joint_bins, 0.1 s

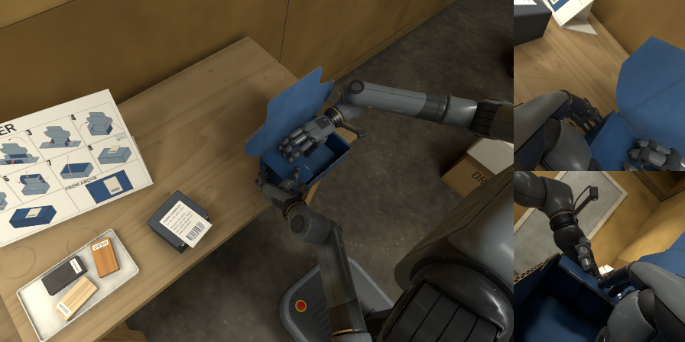R joints 22 40 -38 86 122 -54 -89, 489 -44 851, 4 60 -80, 4 79 61, 96, tips 16 -8 123, 29 107 123, 6 107 124, -18 107 121. L joints -21 15 -37 108 -33 -29 136, 473 47 873, 54 -77 -34, -67 -64 38, 77, tips 17 0 124, 28 -93 125, 6 -94 125, -17 -94 121. Torso joints 731. Base. Camera 199 406 1694, 34 -33 -88, -62 -78 5

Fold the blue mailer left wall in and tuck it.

133 133 118 136 117 138 142 255 128 127 127 128 128 128 128 128 128 128 128 128 133 139 125 134 147 124 126 140 128 123 128 128 131 128 128 130 128 128 130 128 128 128 128 128
